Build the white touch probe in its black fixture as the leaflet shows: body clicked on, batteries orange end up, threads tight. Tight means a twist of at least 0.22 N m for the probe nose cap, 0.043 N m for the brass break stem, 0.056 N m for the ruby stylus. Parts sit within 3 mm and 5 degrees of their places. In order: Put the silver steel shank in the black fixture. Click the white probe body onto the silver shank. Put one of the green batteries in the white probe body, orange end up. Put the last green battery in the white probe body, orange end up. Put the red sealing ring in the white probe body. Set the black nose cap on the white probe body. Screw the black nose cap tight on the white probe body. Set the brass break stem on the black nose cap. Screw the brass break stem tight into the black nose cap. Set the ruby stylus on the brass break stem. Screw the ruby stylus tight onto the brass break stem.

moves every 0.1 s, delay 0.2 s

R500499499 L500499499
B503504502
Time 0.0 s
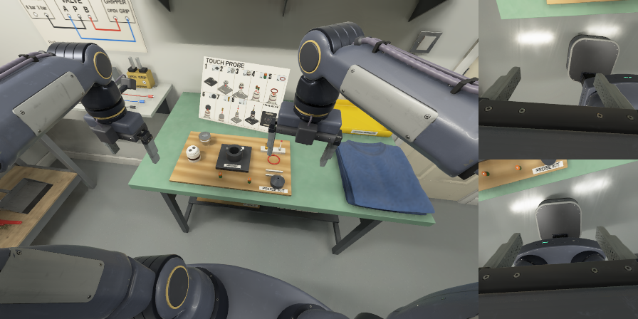C549 R536588329500600500596500473110e570533259 L436597339500600500596500473110e432535261 E516550

B510513508
R499500500 B519524515
B526535521
B532543525
B534545526
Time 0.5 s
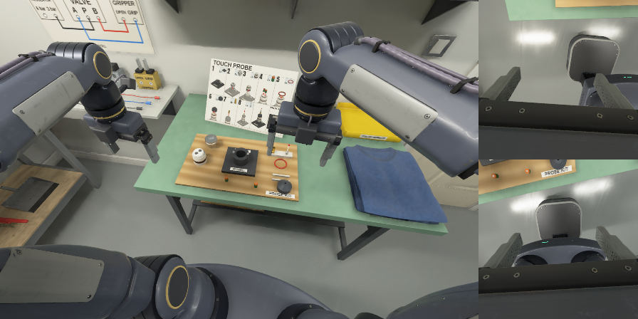C549 R536588329500600500596500473110e571533257 L435597339500600500596500473110e433535260 E516550

L500500499 B533544526
B528538523
B521528517
B512516510
hold
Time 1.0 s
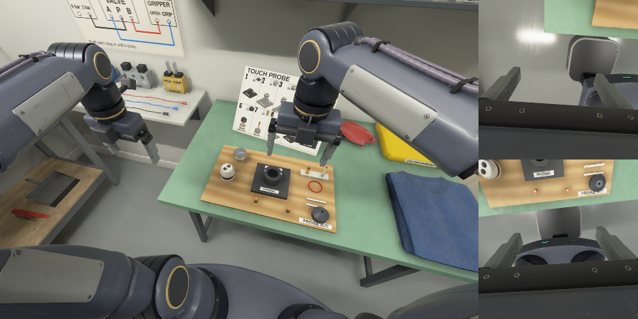C549 R536588329500600499596499473110e572533256 L436598338500600500596500473110e434535258 E516550

hold
hold
hold
hold
hold
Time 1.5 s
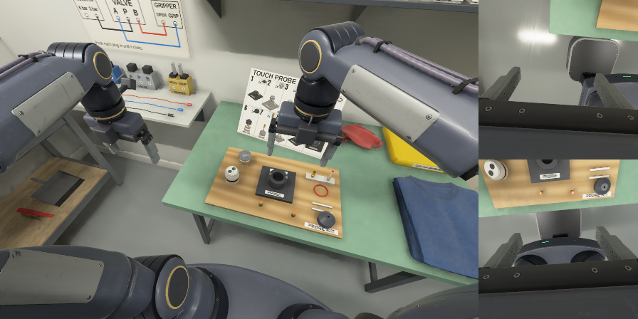C549 R536588329500600500596500473110e570533259 L436597339500600500596500473110e432535261 E516550

hold
E499500
E485499
E461499
E440498
E438498
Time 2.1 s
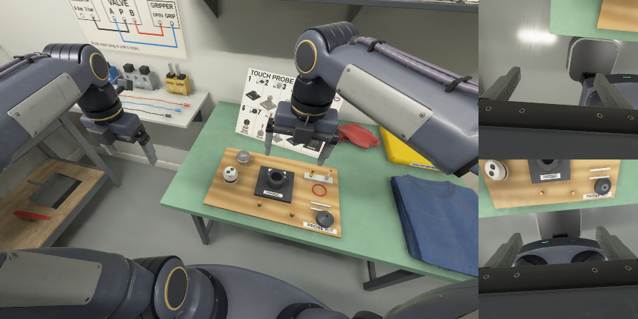C549 R533588330500600500597500475110e569533261 L433597337500600500597500476110e431535259 E514549

E457498
hold
hold
hold
hold
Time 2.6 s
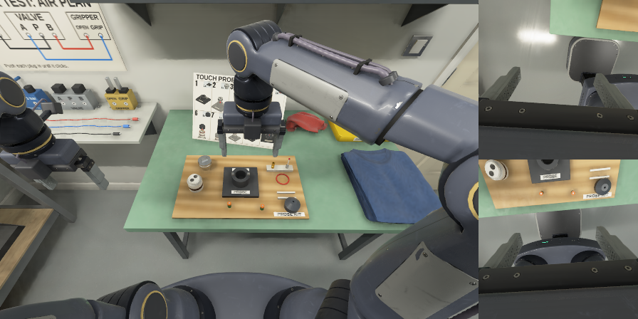C548 R509588334500600500600500499110e561533276 L410598317500600500600500500110e427535241 E500549

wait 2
R511499498 L507500507500500500464
R523499497 L515502517
R537506497 L524510527500502500500
R545514496 L530519534500504500500
R550519495 L533525537500505500500
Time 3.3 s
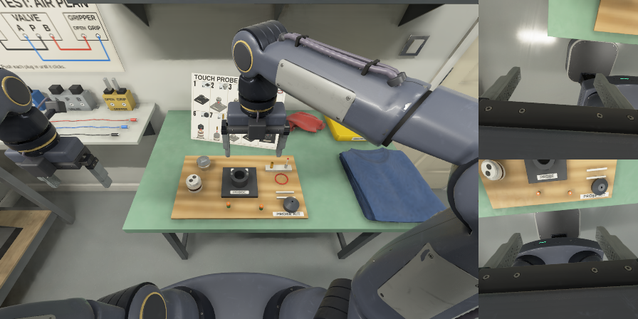C548 R513588334500600500600500500110e564533274 L412598320500600500600500500110e427535243 E500549

R551521495 L532527538501505500500
R551522495 L532528538501505500500
R550522495 L532528537501505500500
R549521495 L531527537501505500500
R549521494 L531527538501505500500
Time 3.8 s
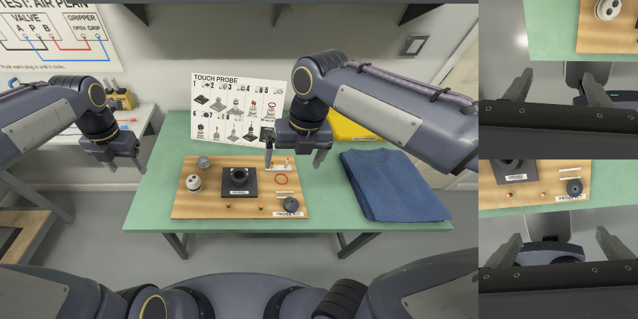C548 R538599332500600500600500500110e576534264 L428611340500600499600500492074e423536264 E500549

R546520495 L532527538500505500500
R540518496 L531526537500505500500
R530513496 L530527537501505500500
R519508497 L530527537501505500500
R509504498 L530528537501505500500
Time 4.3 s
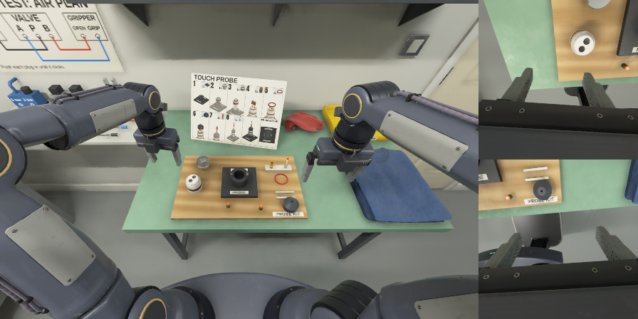C548 R563610330500600500600500500110e582535256 L445626360500600499598500483074e425542290 E500549

L529528537501505500500
L526527532501504499500
L522526527501503500500
L515521519
L508514510
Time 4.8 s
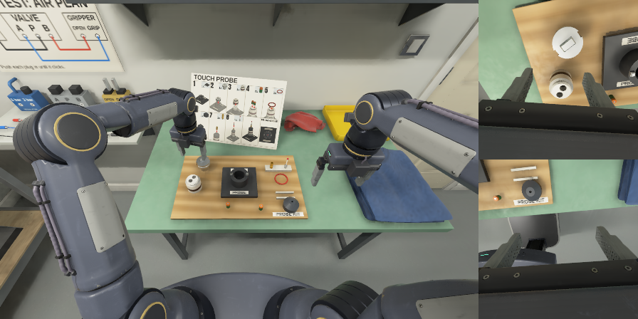C548 R568613329500600500600500500110e582535254 L461641380500600499597500474074e434555312 E500549

L502507503
hold
hold
hold
hold
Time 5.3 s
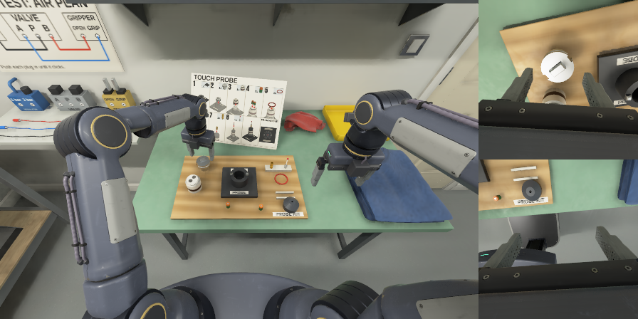C548 R568613329500600500600500500110e582535254 L466649386500600500596500473074e438561319 E500549

hold
L499498498
R500499498
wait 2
R499499499
L500500499500501499500
L500506499500507499500
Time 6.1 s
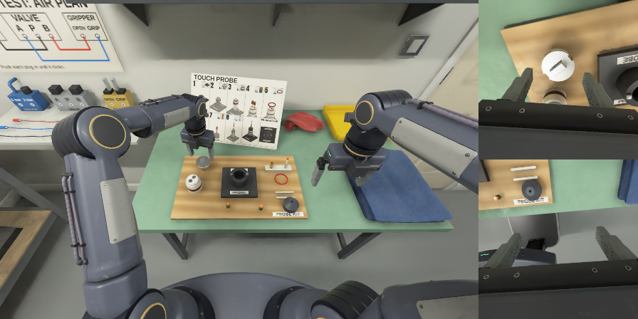C548 R568612329500600500600500500110e582535254 L466648385500600500596500473074e438560318 E500549

L499513500500512500500
L499518500500510500500
L500520500500505500500
L500517499500502500500
L500511499
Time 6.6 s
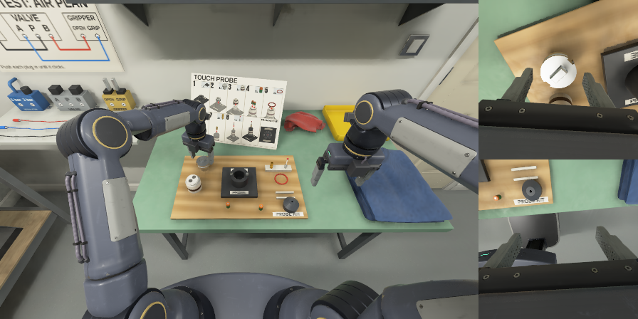C548 R568612329500600500600500500110e582535254 L466655386500600500592500460074e437563320 E500549

L500505499
hold
hold
L500499499501500500460
L500499499501500500460
L499499499500500500460
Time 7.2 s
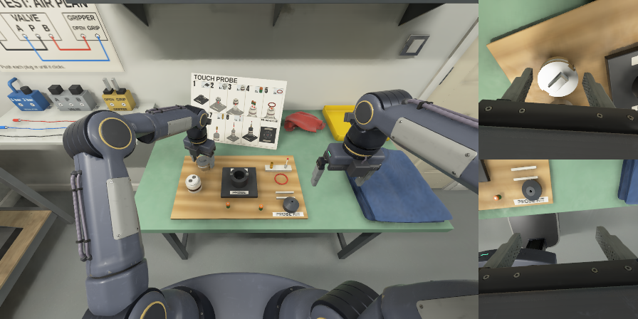C548 R568612329500600500600500500110e582535254 L466659386500600500591500459074e437565322 E500549

L499499499500500500460
L500499499500500500460
L500499499500500500490
L500499499500500500490
L500499499500500500490
hold
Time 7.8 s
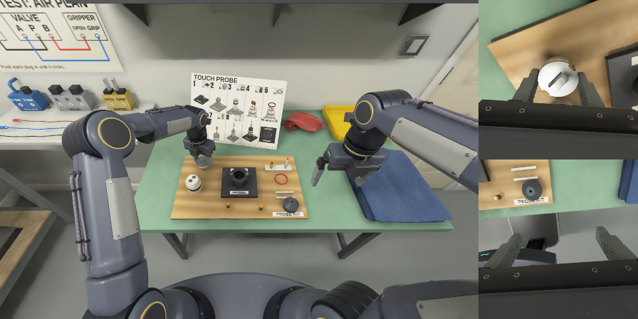C548 R568612329500600500600500500110e582535254 L466659386500600500591500459055e437565322 E500549

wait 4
L501490499
L503479498500501500500
L510467494500506500500
L519460489500511500500
L529463484500514500500
L536469481500515500500
L540479478500516500500
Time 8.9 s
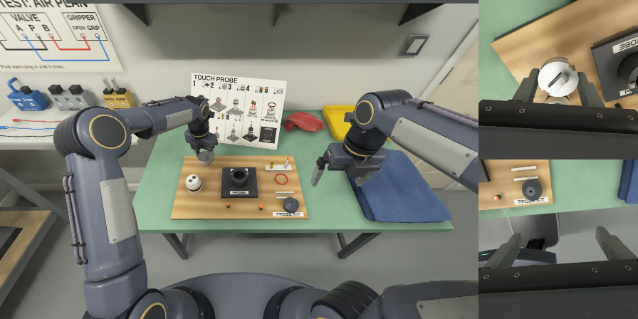C548 R568612329500600500600500500110e582535254 L470647383500600500588500452055e438560318 E500549

L542485478500516500500e511495497
L543490477500515500500
L542495477500515500500
L534504481500512499500
L524511487500508499500
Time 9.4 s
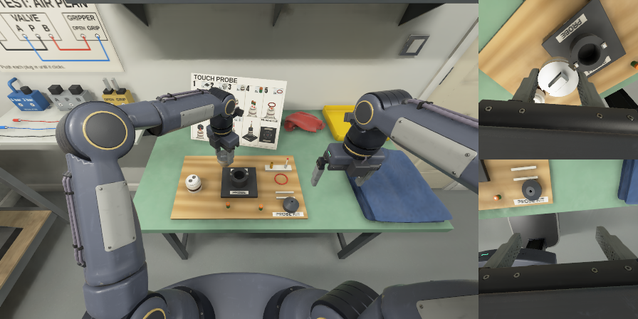C548 R568612329500600500600500500110e582535254 L492637372500600500570500429055e445555314 E500549

L512513493
L504510496500501500500
L499504498
hold
hold
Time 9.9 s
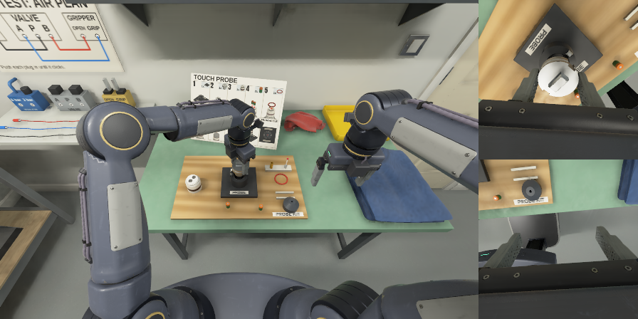C548 R568612329500600500600500500110e582535254 L503643366500600500560500420055e450556316 E500549

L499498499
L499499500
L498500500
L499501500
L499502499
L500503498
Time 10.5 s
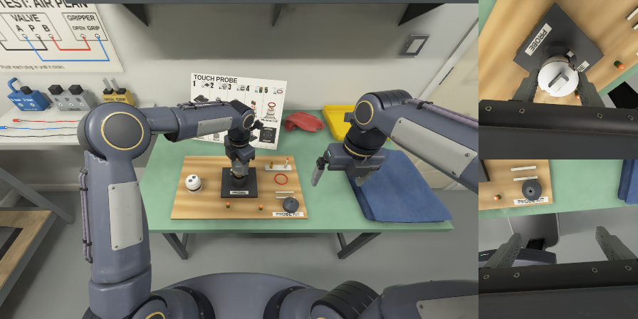C548 R568612329500600500600500500110e582535254 L503643367500600500560500420055e450556316 E500549

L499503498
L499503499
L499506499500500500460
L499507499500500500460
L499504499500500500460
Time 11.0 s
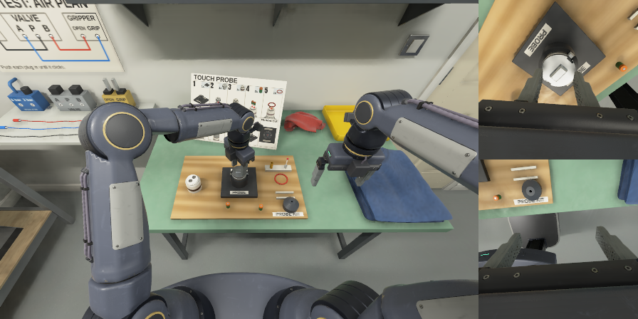C548 R568612329500600500600500500110e582535254 L503645367500600500560500420045e450557317 E500549

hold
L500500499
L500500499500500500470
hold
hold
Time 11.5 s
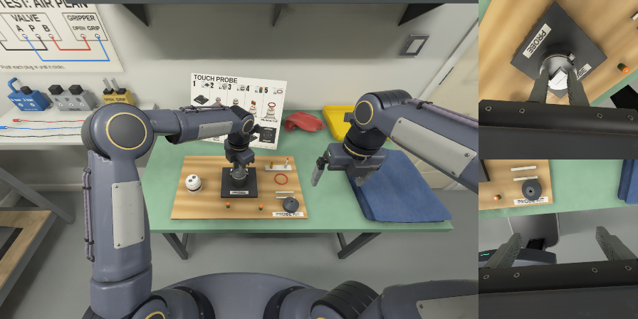C548 R568612329500600500600500500110e582535254 L503647367500600500560500420026e450558318 E500549

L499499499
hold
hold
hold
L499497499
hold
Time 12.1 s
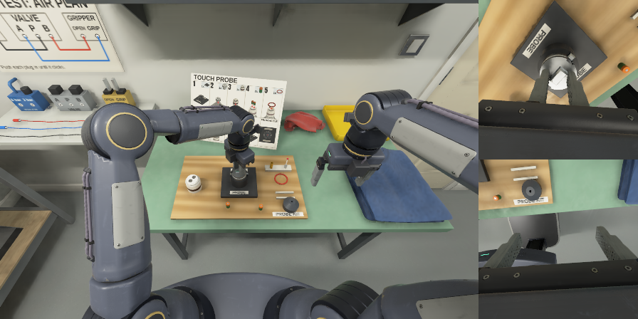C548 R568612329500600500600500500110e582535254 L503647367500600499559500420026e450558317 E500549

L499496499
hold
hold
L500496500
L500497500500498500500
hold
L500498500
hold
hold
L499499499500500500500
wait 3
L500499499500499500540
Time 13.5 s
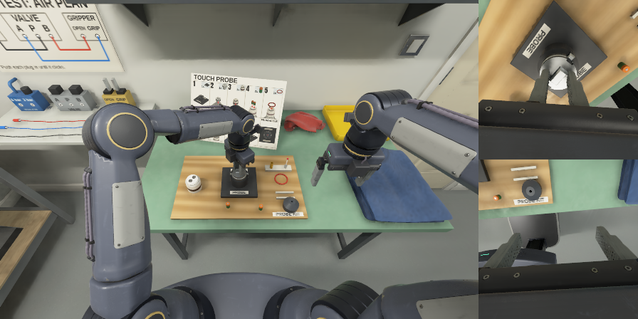C548 R568612329500600500600500500110e582535254 L503647367500600499559499419026e450558318 E500549

L500499499500499500540
L500499499500499500540
L500499499500499500540
L499500499500500500527
hold
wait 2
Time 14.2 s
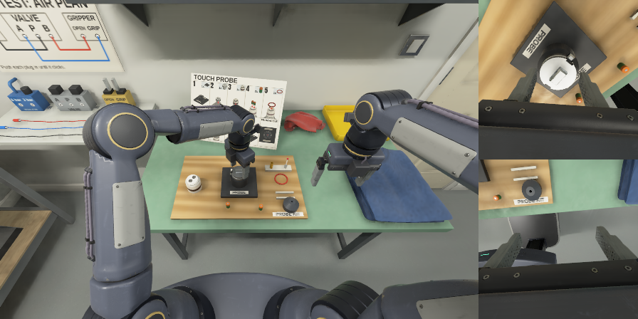C548 R568612329500600500600500500110e582535254 L503647367500600499559499419067e450558318 E500549

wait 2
L498488499501498500500
L494479499501496500500
L478478496501488499500
L461484494500478500505
L450493493500471500500
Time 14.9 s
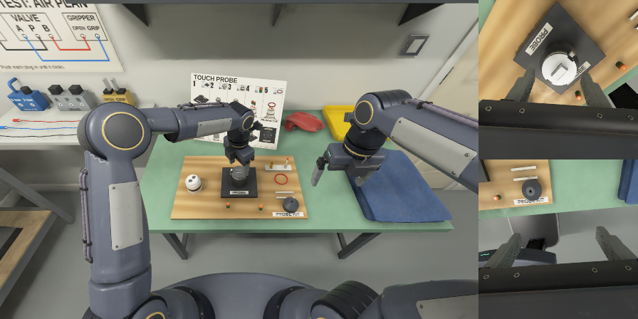C548 R568612329500600500600500500110e582535254 L502643367500600500561500421068e450556316 E500549

L448502493500467500500
L446507493500465500500
L450509493500467500500
L455511493500471500500
L461512494500477500500
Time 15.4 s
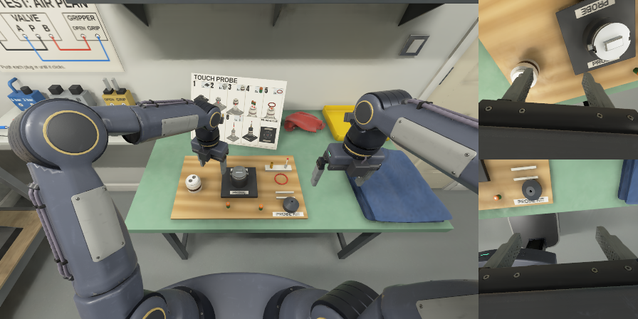C548 R568612329500600500600500500110e582535254 L477641364500600500593500464073e437548305 E500549

L472512496500487500500
L485510497500496500500
L494506498
hold
hold
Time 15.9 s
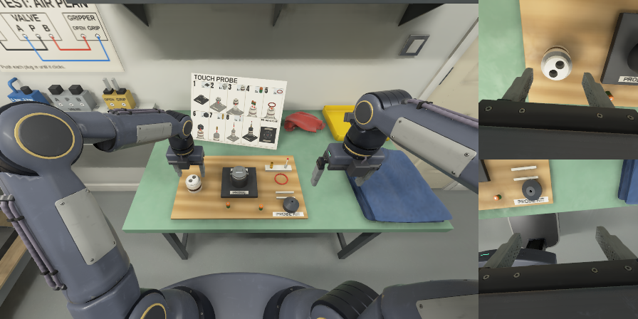C548 R568612329500600500600500500110e582535254 L459647362501600500600499498073e432547301 E500549

L500499499
L500501499
L500509499
L500519499
L500527500
L500529500
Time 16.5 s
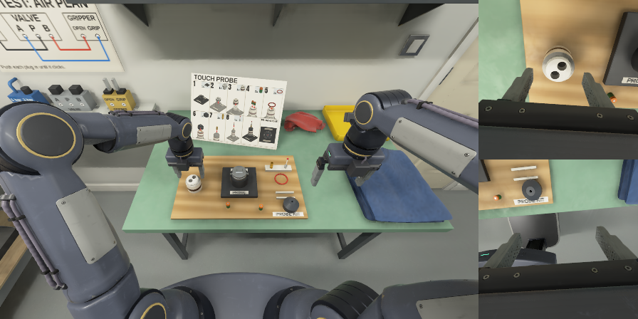C548 R568612329500600500600500500110e582535254 L459649362500600500600500497073e432547302 E500549

L499525499
L499516499500500500500
L500508499
hold
hold
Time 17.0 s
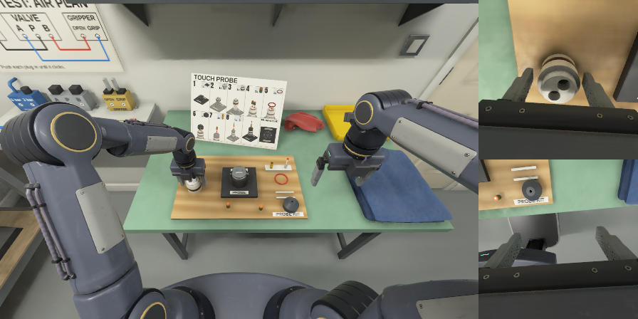C548 R568612329500600500600500500110e582535254 L459663362500600500600500497073e433552309 E500549

L500499499500500500460
L500499499500500500460
L500499499500500500460
hold
L500499499500500500460
L500499499500500500460
L500499499500500500490
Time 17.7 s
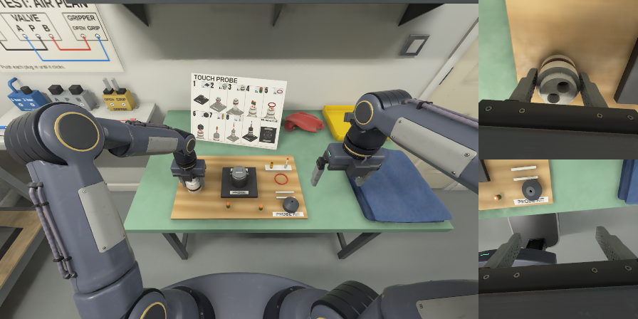C548 R568612329500600500600500500110e582535254 L459663362500600500600500497056e433552309 E500549

L500499499500500500490
L500499499500500500490
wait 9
L502489499
L504478500500502500500
L512466501501511500500
L522461502500520500500
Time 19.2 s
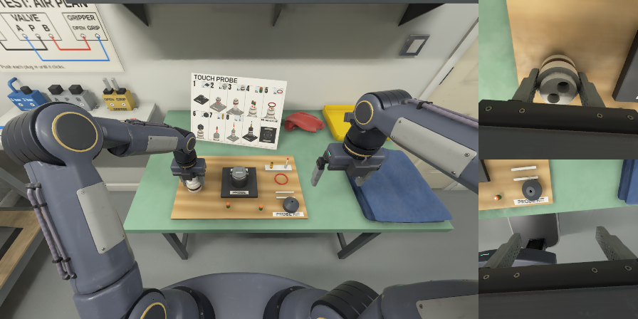C548 R568612329500600500600500500110e582535254 L460660361500600500600500497056e433552308 E500549

L533461503500527500500
L539467504500529500500e508501504
L544474505500530500500
L547478505500530500500
L550483505500530500500
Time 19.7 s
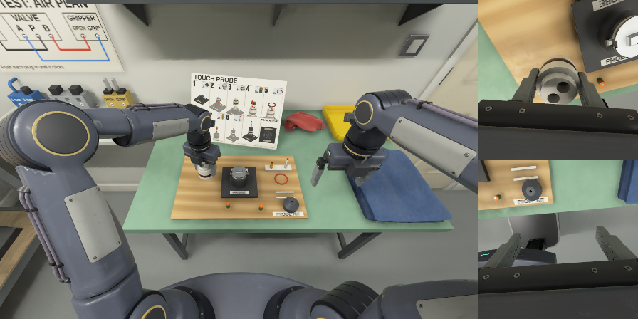C548 R568612329500600500600500500110e582535254 L475642364500600500590500456056e435548305 E500549

L549487504500528500500
L542497504500522500500
L531506503501515500500
L518511501501508499500
L507510499
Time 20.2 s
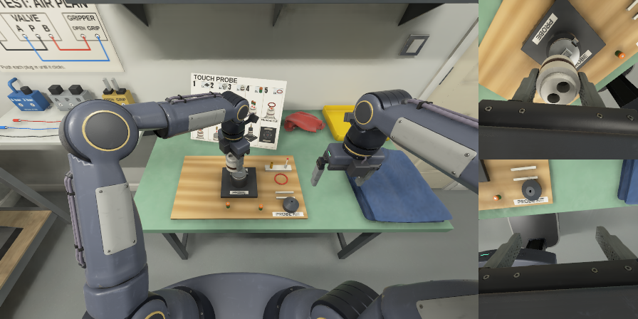C548 R568612329500600500600500500110e582535254 L500637366499600499558500419056e447553313 E500549

L500505499
hold
hold
L499499499
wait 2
L499499499
L498499499
hold
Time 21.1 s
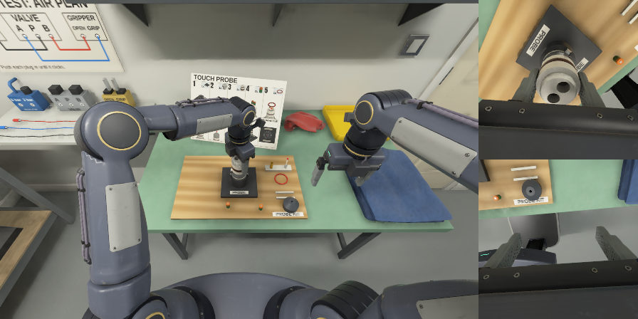C548 R568612329500600500600500500110e582535254 L503640367500600500554500416056e450555315 E500549

L499499499
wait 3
L500500499
L500501499
L500503499
L499504499
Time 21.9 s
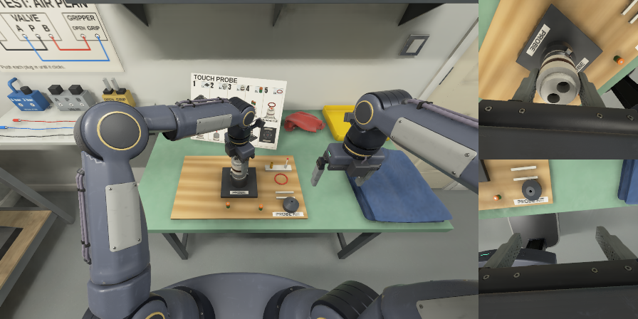C548 R568612329500600500600500500110e582535254 L503641367500600500554500416056e450555315 E500549

L499504499
L499503499
L500503499
L500503499
L499503499
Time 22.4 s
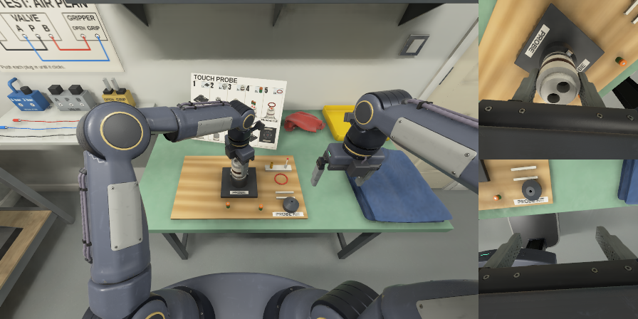C548 R568612329500600500600500500110e582535254 L503643367500600500554500416056e450556316 E500549

L499503499
hold
hold
hold
L499499499500500500500
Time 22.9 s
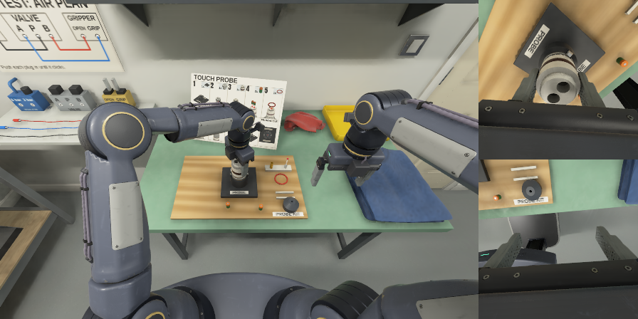C548 R568612329500600500600500500110e582535254 L503644367500600500554500416056e450557317 E500549

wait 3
L499499499500500500515
L500499499500500500512
hold
hold
L499500499
hold
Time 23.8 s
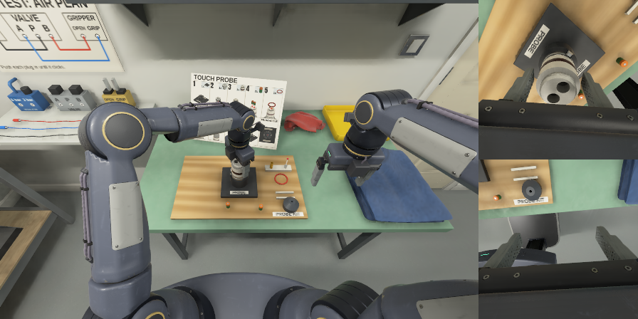C548 R568612329500600500600500500110e582535254 L503644367500600500554500416071e450557317 E500549

hold
hold
L500490499
L500479498
L499465496
L496458491500497500500
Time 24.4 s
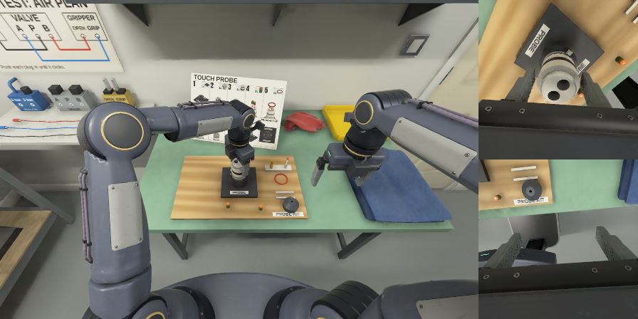C548 R568612329500600500600500500110e582535254 L503642367500600500554500416068e450556316 E500549

L490470475500484500500
L484490460500471500464
L482510455500465500500
L484524458500462500500
L487538467500461500500
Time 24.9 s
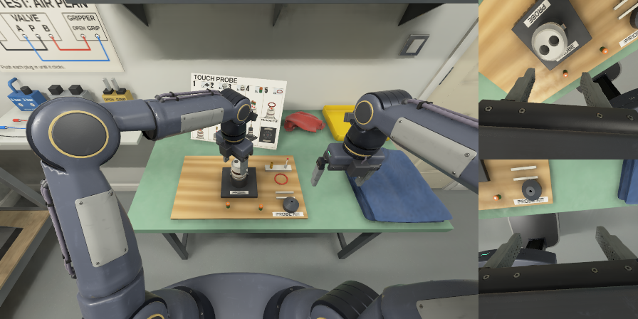C548 R568612329500600500600500500110e582535254 L498629354500600500577500436068e445546305 E500549

L490546475500461500500
L495543486500469500500
L497535493500479500500
L498525496500489500500
L499514498
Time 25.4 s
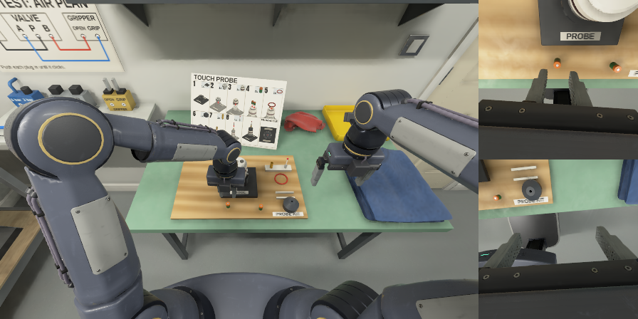C548 R568612329500600500600500500110e582535254 L493650341500600500600500495032e446543300 E500549

L500506499
hold
hold
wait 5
L500507499
L499515499
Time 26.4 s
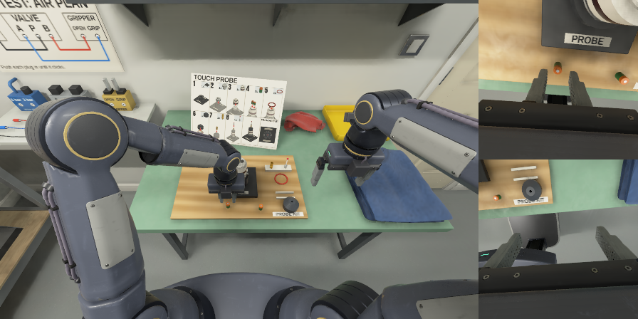C548 R568612329500600500600500500110e582535254 L493656341500600500600500501032e449545303 E500549

L499516499
L499512499
L499506498
hold
hold
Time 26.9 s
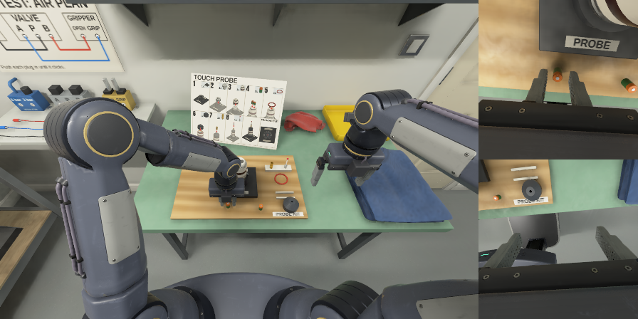C548 R568612329500600500600500500110e582535254 L493663341500600500600500501032e451547306 E500549

L499499500500500500468
hold
hold
hold
hold
hold
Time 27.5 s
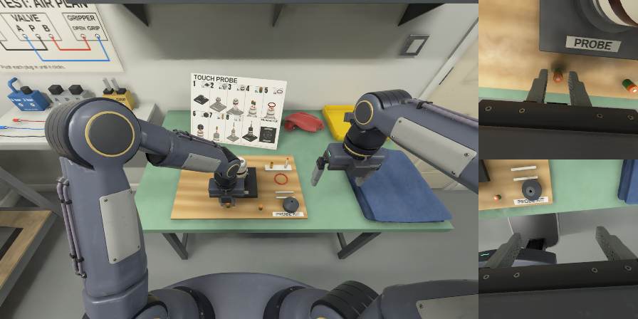C548 R568612329500600500600500500110e582535254 L493663341500600500600500501023e452547306 E500549

hold
hold
L500490499
L500478501
L502465505
L503457510
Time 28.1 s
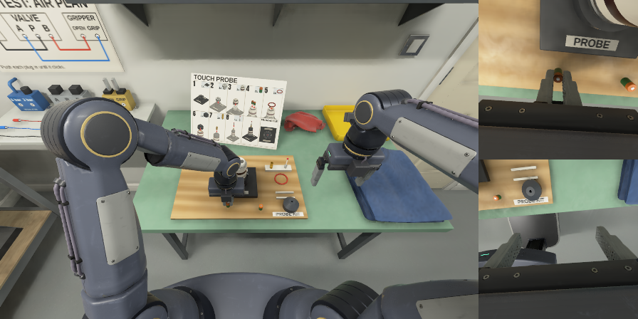C548 R568612329500600500600500500110e582535254 L493660341500600500600500501013e451546305 E500549

L505453516
L506453521e494498496
L507456525
L507458529
L509461532
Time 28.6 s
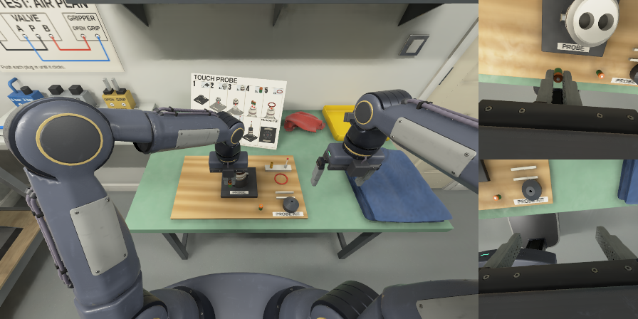C548 R568612329500600500600500500110e582535254 L495637349500600500600500501013e447542299 E500549

L509469532
L508489528
L505511520
L502518510
L500512502
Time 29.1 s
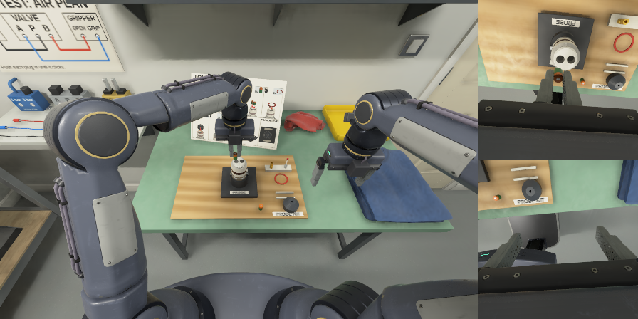C548 R568612329500600500600500500110e582535254 L500623365500600500600500501013e451546305 E500549

L500506499
hold
L499500499
hold
hold
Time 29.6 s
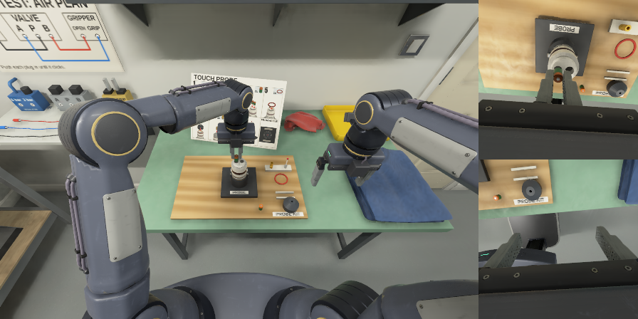C548 R568612329500600500600500500110e582535254 L500628367500600500600500501013e453549308 E500549

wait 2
L499500499
L499502499
L499504499
L500505499
L500505499
L499505499
L499504499
